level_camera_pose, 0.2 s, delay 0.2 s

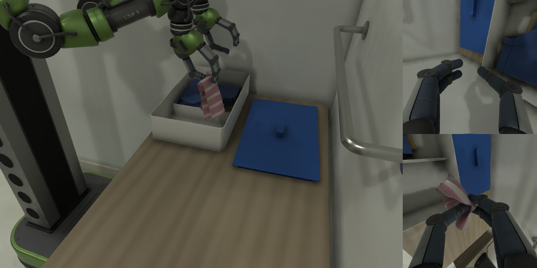R 26 362 774, 58 78 -21, 74 -62 -27, 0, tips 0 -7 143, 12 4 146, -12 6 146. L 97 353 1011, 70 67 -23, -64 74 21, 27, tips 0 22 145, 12 -21 146, -12 -22 146. Base. Camera 574, 0 58 81, 100 1 0
R507590444558578479574438473000t500500500i500500500m500500500 L524588503570567477436574521027t500500500i500500500m500500500 B500500500

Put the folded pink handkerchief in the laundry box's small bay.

R507593445558579480575438475000t500530480i500473484m500474485 L524588503570567477436574521026i500500501
